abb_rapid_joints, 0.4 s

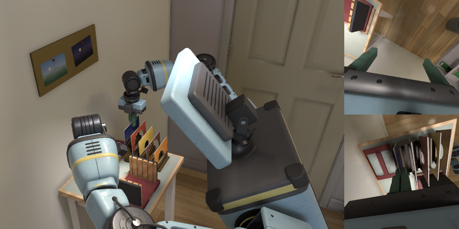R joints -15 120 40 92 111 -81 -52, 512 -445 976, 0 1 -100, -95 30 0, 1. L joints 141 18 -88 81 -71 102 -115, 523 66 1090, 0 0 -100, 0 100 0, 110. Torso joints 376. Base. Camera 267 721 1770, 5 -84 -53, -100 -8 3
T_ROB_R: MoveAbsJ [-15.2,120.4,39.8,92.1,111.3,-80.5,-51.5], vmax, fine, tool0;
T_ROB_R: g_MoveTo 0.7;
T_ROB_L: MoveAbsJ [140.8,17.9,-87.9,80.9,-70.9,101.6,-114.6], vmax, fine, tool0;
T_ROB_L: g_MoveTo 110.0;
Set_torso [375.5];
Set_base [0.0,0.0,0.0];

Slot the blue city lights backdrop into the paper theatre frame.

T_ROB_R: MoveAbsJ [-14.3,120.7,40.1,91.7,111.9,-81.7,-51.6], vmax, fine, tool0;
T_ROB_R: g_MoveTo 0.0;
Set_base [-0.1,0.0,0.0];
